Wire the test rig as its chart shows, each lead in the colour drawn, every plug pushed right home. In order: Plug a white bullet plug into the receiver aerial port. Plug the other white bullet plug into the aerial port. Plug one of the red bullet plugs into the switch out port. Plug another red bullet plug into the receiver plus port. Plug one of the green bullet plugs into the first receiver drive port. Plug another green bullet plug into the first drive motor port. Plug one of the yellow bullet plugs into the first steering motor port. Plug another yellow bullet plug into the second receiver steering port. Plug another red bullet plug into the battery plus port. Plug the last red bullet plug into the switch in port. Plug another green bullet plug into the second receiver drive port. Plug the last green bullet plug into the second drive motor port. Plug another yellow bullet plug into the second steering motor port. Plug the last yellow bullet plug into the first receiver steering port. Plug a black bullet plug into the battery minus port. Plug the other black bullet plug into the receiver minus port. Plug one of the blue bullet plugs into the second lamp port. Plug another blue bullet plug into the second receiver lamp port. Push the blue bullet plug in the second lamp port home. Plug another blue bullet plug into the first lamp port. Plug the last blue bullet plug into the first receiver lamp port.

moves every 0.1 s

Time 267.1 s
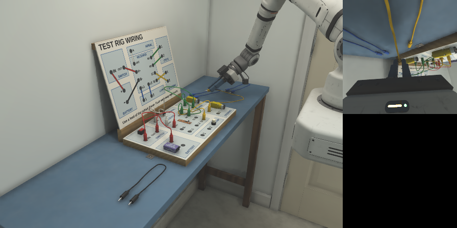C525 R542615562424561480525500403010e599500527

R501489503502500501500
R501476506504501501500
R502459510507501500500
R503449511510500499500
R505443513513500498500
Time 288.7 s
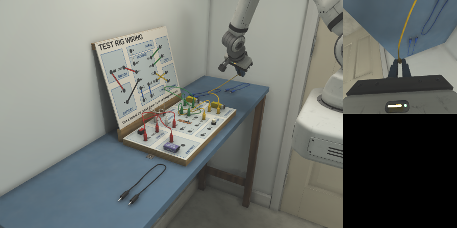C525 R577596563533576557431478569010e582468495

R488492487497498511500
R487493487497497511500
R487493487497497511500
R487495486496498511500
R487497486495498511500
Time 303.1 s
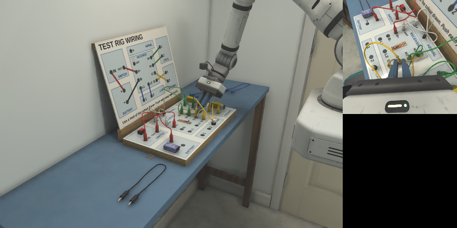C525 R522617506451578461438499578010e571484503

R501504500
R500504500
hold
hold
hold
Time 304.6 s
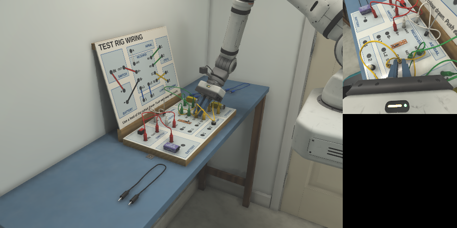C525 R522620506451578461437499578010e570487505

hold
hold
R501499501500500500514
R501499501500500500512
hold
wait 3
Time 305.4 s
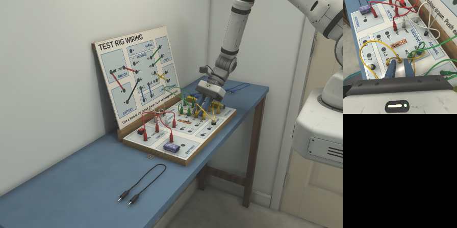C525 R523620506451578461437499578022e570487505

R503496502
R509488507
R516475513
R523464518500501500500
R522455517501503501500
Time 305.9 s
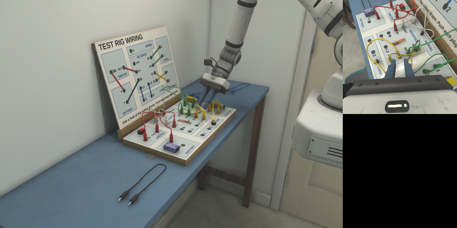C525 R528612511451578461438499578022e577480504

R515449510503508502500
R503451495503513502500
R491459476501517501500
R485473468499517499500
R487486473498514498500
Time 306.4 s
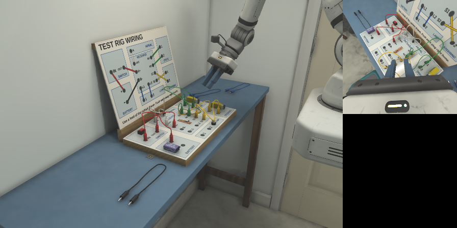C525 R529591506442578476457496590022e586461488

R490494481498511499500
R492497484498510499500
R492497483498511498500
R492497482498511498500
R492498483498510498500
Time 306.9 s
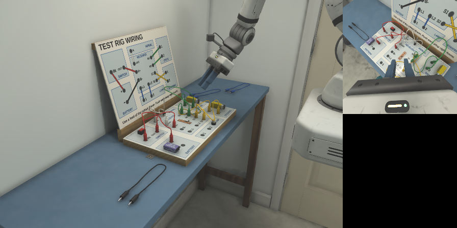C525 R524588497441579485475500597022e584456479

R492499484498510498500
R492499483498510498500
R492499482498510497500
R492499482497510497500
R491499482497510497500
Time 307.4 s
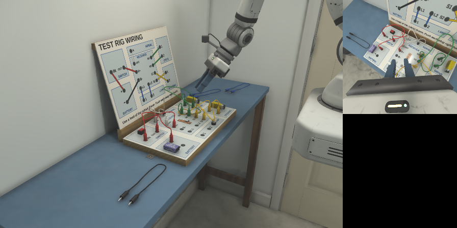C525 R520588488442581492493505600022e581454471

R489499479497512497500
R486499471497515496500
R486500469496516496500
R488500473496514496500
R491500480497511497500
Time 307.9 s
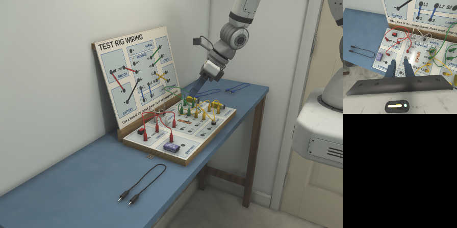C525 R514588476447585501517510598022e577452460

R491500482497510498500
R492500482497510498500
R492500483496510498500
R492500483496509498500
R492500483496509498500
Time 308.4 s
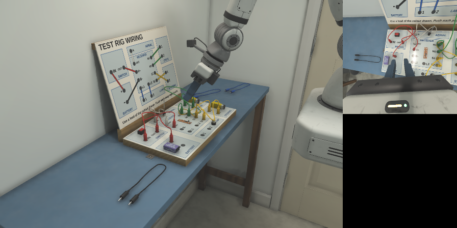C525 R509588467450587505534515593022e575452453

R490500480495512497500
R488500475493515497500
R487500471491517497500
R487500471490518497500
R487500472490518496500
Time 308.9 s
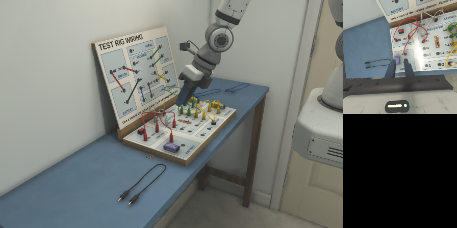C525 R503588455456590506558523578022e572453445

R487500473489518496500
R488500474489518497500
R489501475488517497500
R489500475488516497500
R489500475487516497500
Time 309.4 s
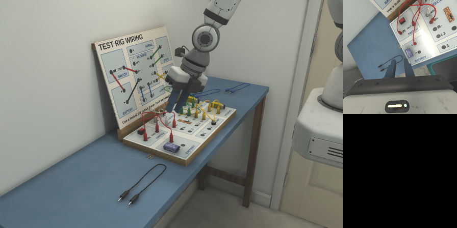C525 R497588443463593500580532552022e568455440

R489499476487515497500
R490499478487515496500
R490500478487515496500
R490501479487515496500
R490502480486515496500
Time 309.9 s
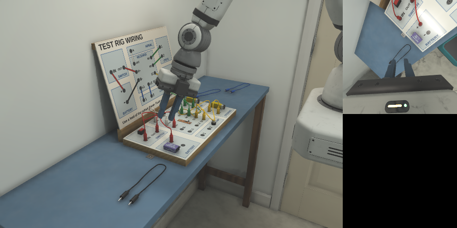C525 R492588432467594489592534521022e565457437

R490503481486515496500
R490504481486515496500
R491506481486514495500
R492507481486514495500
R492509482486514495500
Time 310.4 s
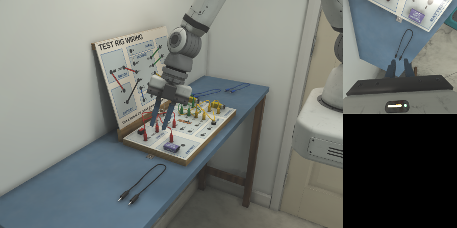C525 R487591422470592475595528489022e559461437

R491511482486514494500
R491514481486513493500
R491515482487512494500
R493516485490510495500
R495516488492508496500
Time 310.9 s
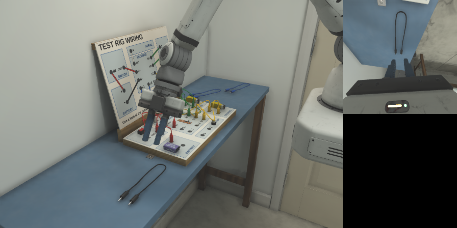C525 R483598414472588461592513463022e551469436

R495516489493507496500
R494519487493506496500
R493527484493506495500
R493529484494504496500
R494523488497502497500
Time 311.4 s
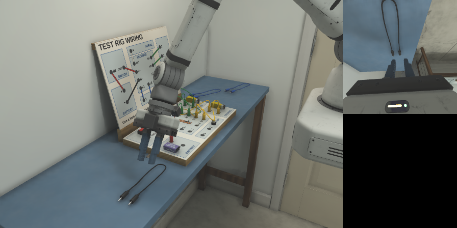C525 R480609407474585454588501453022e542479435

R496513493
hold
R500501499
hold
hold
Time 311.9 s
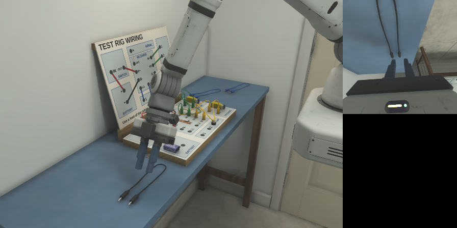C525 R479613405475585453588500453022e540483434

R498503497498500501500
R496506493495500502500
R494509490492500504500
R494509489488500506500
R493511487485500508500
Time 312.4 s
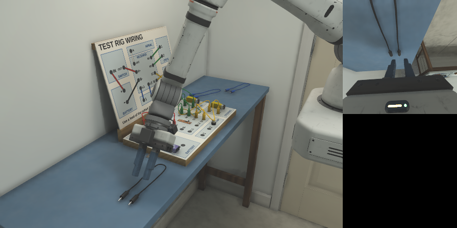C525 R476616401470576443588499453022e537487434

R491514486483500509500
R490519487486500508500
R492521488490501506500
R495519491494500503500
R498515494
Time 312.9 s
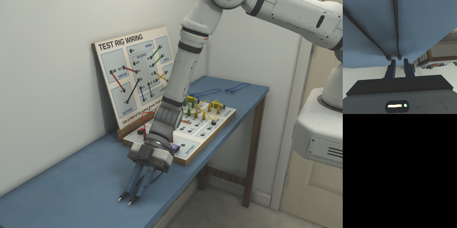C525 R472625395463561430588500453022e530502436

R499511499
R500508500
R500504500
hold
hold
R500503500501501500478
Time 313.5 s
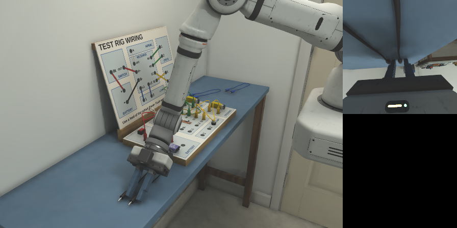C525 R472628395462561430588500453022e528505436

hold
hold
hold
hold
hold
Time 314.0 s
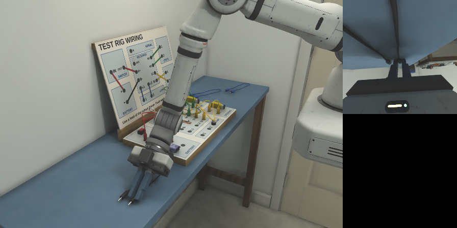C525 R472628395462561430588500452010e528505436

R499501500
R499497500
R499490500
R500480500
R501473500
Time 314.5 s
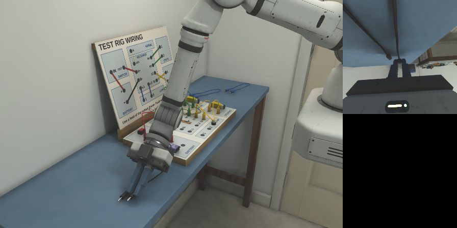C525 R472623395462561431588501452010e530502435

R501472500
R501478500
R500488500
hold
hold
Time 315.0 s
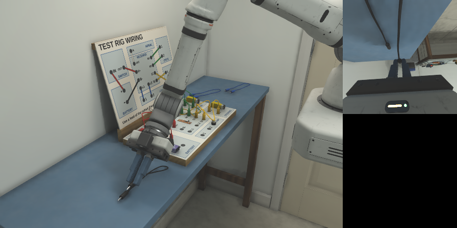C525 R472615395462561431588500452010e533494436

hold
hold
R505491506501500500500
R509483512502500500500
R510477515505499501500
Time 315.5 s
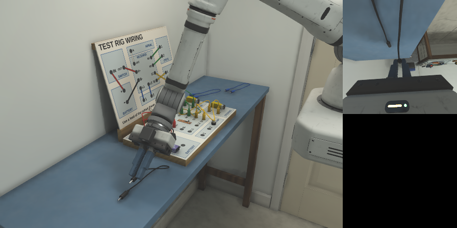C525 R474611398462562432588501452010e535491437

R509478513508497503500
R507479512510496504500
R507480512510496504500
R506482511510496503500
R504486509510496503500
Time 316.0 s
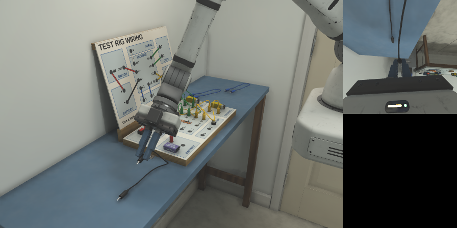C525 R478601404462571441590514459010e543478438

R502488508510496504500
R502489509510496504500
R503490510510496503500
R503491511510496503500
R503492511510496503500
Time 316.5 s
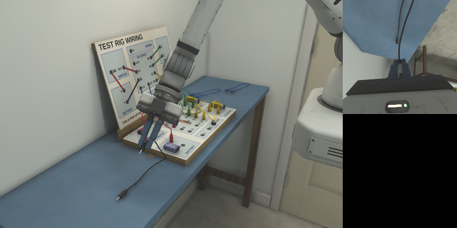C525 R479596409461578451591526469010e549471437

R504492512510496503500
R505493512510496503500
R505494513510496503500
R505495513511496503500
R505495513511496502500
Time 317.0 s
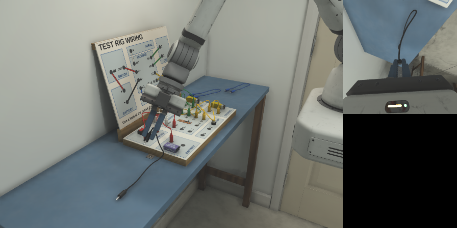C525 R482593415460584462592535481010e554466437

R506495512511496502500
R505496513510496502500
R506497513510496502500
R506496514510497502500
R507496513511496502500
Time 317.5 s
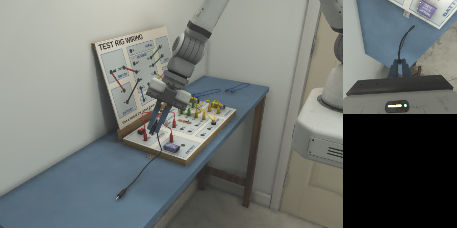C525 R484591421459588475591540493010e558462436

R507496513511496502500
R506497513510496502500
R507497513510496502500
R507497513510496502500
R507497513511496502500
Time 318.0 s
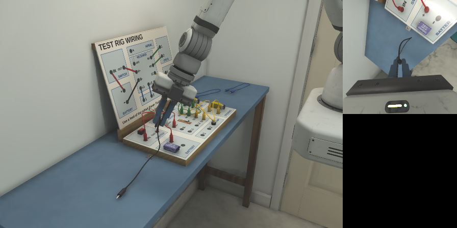C525 R488590428458590488590543508010e562459436

R507498514511496501500
R507498514510496501500
R507498513510495501500
R507498513510495501500
R507498513511495501500
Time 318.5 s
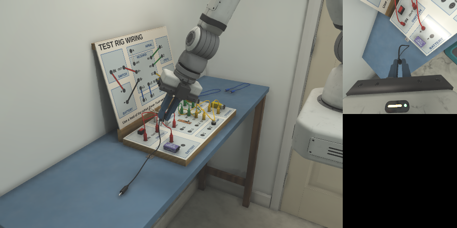C525 R491588434456590500587543523010e565457435

R507498514511496501500
R508498514511496501500
R508498513510496500500
R508499513510496500500
R508499514510495501500
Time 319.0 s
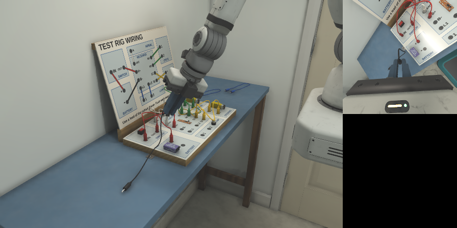C525 R495588441455588513585538537010e568455435

R508499514511495501500
R508499514511495500500
R508499513511496500500
R508499514510496500500
R508499514510495500500
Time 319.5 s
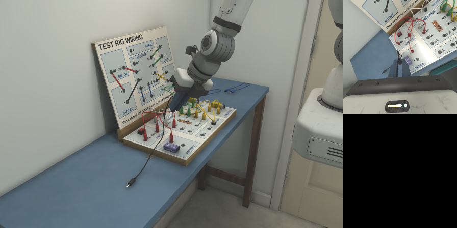C525 R499587448453585525581530550010e569454435

R508500514510495500500
R509501514511495500500
R509501514511495499500
R510504513510495498500
R510507513510495498500
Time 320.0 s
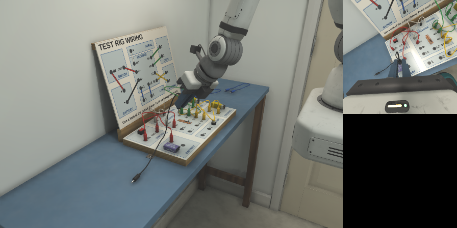C525 R504588455452580535576519562010e568455435

R511510513510494498500
R511513511511494497500
R509527502511492494500
R506543491510490492500
R502549487506492494500
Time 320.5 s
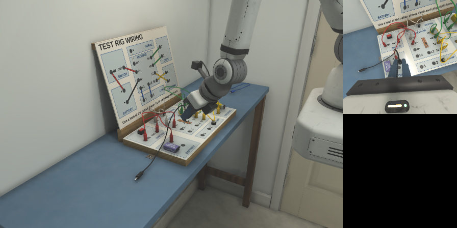C525 R508602456453578542568501574010e557463433

R500543489
R500531493
R500522496
R499511498
R500504500
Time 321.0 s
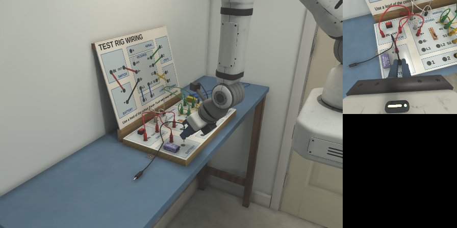C525 R507614453453578542567500575010e545476429

hold
hold
hold
hold
hold
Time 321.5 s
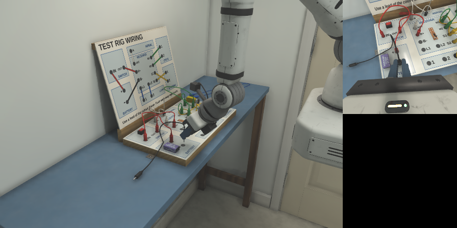C525 R507614453453578542567500575010e545476430

R499503500
R498505500
R498507501
R499506500
R500505500
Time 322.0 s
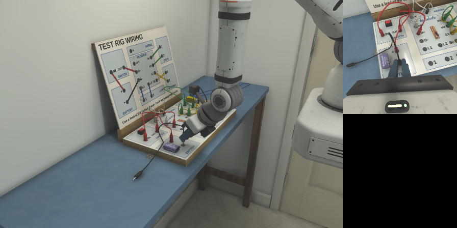C525 R507617453453578542567500575010e543478430

R500504500
R500504500
R500504500
R500503500
R500502500
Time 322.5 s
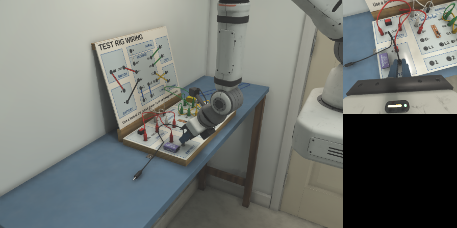C525 R507618453453578542567500575010e542480429

hold
hold
hold
R500504500
R500508500
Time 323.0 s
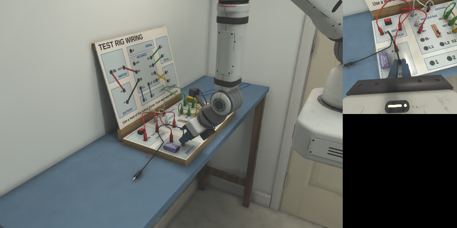C525 R507619453453578542567500575010e542480429

R500511500
R500512500500499499500
R500510500
R500507500
R500504500
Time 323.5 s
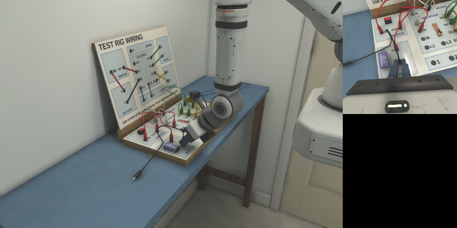C525 R507621453452577542566500575010e540483429

R500500500
R500499500
hold
hold
hold
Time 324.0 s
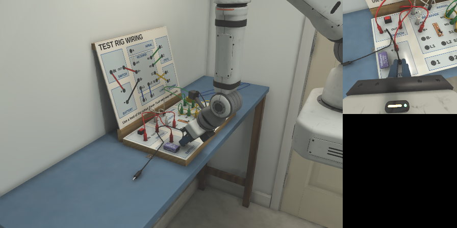C525 R507621453453578541566500575010e541482429

R500499500500500500514
R500499500500500500512
hold
hold
R501499499
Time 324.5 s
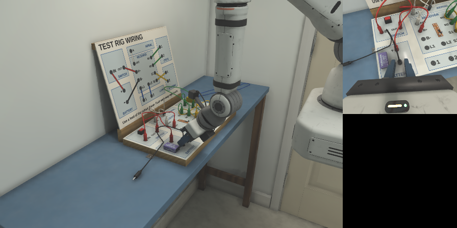C525 R506620453454578541566500575023e541482429

R506493495
R512484490
R519471484
R523461480499501500500
R519455482495503502500
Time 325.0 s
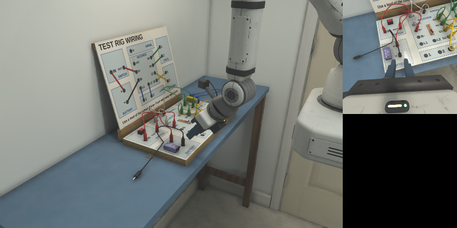C525 R514608446454579541567500575022e550472425

R513454488490506505500
R503462494486510506500
R497471496484512505500
R489481495483512504500
R484487494483512504500
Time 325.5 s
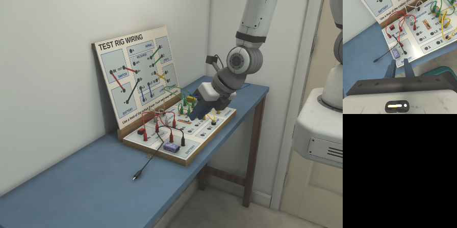C525 R514592443452583529577524559022e568455429

R481492494483512503500
R479495492483512501500
R478497492483512500500
R477498492482512500500
R477499492482512499500
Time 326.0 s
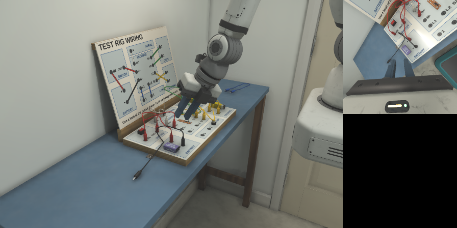C525 R503591439455589513587539531022e569454433

R476499492482512499500
R476499491483512498500
R477500491483511497500
R479500492485509497500
R484501494488507497500
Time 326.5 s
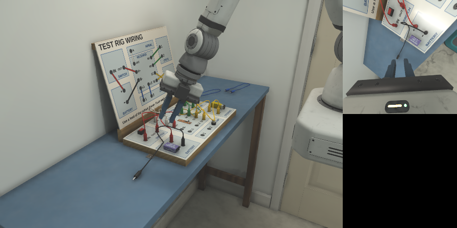C525 R492591436460592496592540503022e564457437

R487501495491506497500
R488502495492506497500
R489504495492505497500
R489505496491505497500
R489505496491505497500
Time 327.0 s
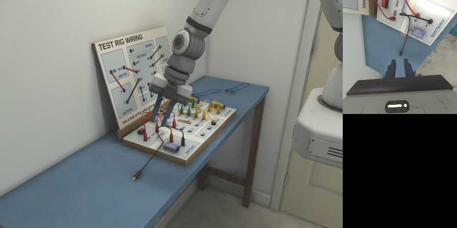C525 R486593434464592486593534488022e560461439

R489506496491506496500
R487510495489507494500
R486514495487508492500
R488516496487508492500
R492514497490507493500
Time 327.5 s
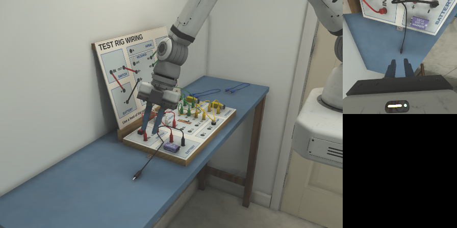C525 R480599431472592472594520471022e552469443

R495512498492505494500
R495512498493505494500
R495519498492505493500
R494526497491506491500
R494527498493504493500
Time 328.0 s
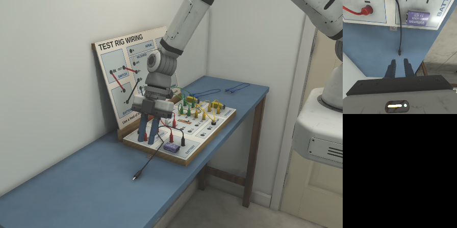C525 R478609430481590461592503461022e544478446

R495521498496502496500
R498511499
hold
R500500500500500500500
hold
hold
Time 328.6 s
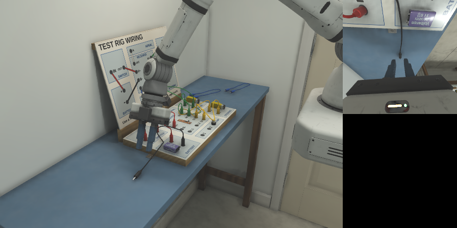C525 R477613430482590459592500460022e540484447

R499503496498501501500
R497506493495501502500
R496509490491502504500
R495509489488502505500
R495511488485503507500
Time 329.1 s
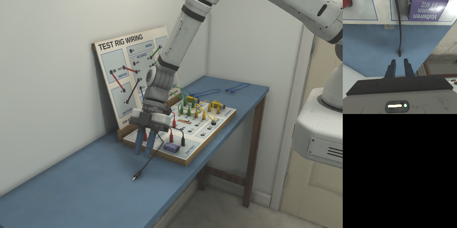C525 R475616426476582449591500458022e537488448

R494513488484503508500
R494517489486503507500
R494519490490503505500
R496519492494502503500
R498516494
